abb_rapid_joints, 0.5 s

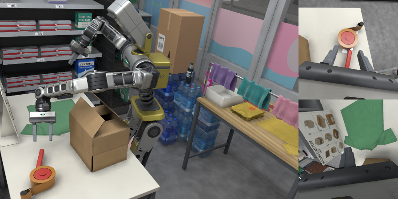R joints 124 57 -102 132 -94 77 -23, 408 -172 354, 52 9 -85, -84 -14 -53, 0. L joints 98 24 -125 67 -102 89 -51, 561 325 176, 4 64 -77, 100 -7 -1, 56. Torso joints 450. Base. Camera 489 1409 956, -32 -83 -46, -95 30 12
T_ROB_R: MoveAbsJ [123.9,56.9,-101.7,132.2,-94.4,77.1,-22.7], vmax, fine, tool0;
T_ROB_R: g_MoveTo 0.0;
T_ROB_L: MoveAbsJ [98.4,24.1,-125.4,66.6,-101.7,88.5,-51.1], vmax, fine, tool0;
T_ROB_L: g_MoveTo 55.9;
Set_torso [450.0];
Set_base [0.0,0.0,0.0];

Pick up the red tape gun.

T_ROB_R: MoveAbsJ [123.9,57.0,-101.8,132.3,-94.4,77.1,-22.7], vmax, fine, tool0;
T_ROB_R: g_MoveTo 0.3;
T_ROB_L: MoveAbsJ [86.7,19.2,-124.4,50.8,-105.0,81.1,-55.1], vmax, fine, tool0;
Set_base [0.1,0.0,0.0];
